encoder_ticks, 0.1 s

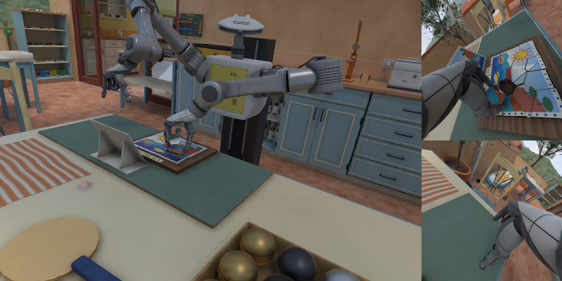R joints 132 52 -126 119 103 -84 150, 591 -240 166, 0 0 -100, 21 -98 0, 72, tips 9 -10 133, 16 111 135, 7 47 80, -11 44 71. L joints 90 67 -89 120 92 -37 7, 602 117 69, 1 -2 -100, -42 91 -2, 30, tips 13 -18 134, 16 -80 136, 7 -48 69, -11 -45 62. Torso joints 517. Base. Camera 1250 690 444, -77 -52 -37, -58 81 8
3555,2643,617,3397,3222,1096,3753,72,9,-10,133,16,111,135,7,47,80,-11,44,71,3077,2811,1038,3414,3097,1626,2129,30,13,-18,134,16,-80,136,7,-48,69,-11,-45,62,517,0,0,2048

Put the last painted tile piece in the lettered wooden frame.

3555,2643,617,3398,3221,1097,3754,72,8,-9,133,16,113,135,7,47,80,-11,44,71,3081,2782,1030,3436,3063,1635,2160,15,14,-30,132,17,-67,134,7,-48,68,-11,-45,61,517,0,0,2048
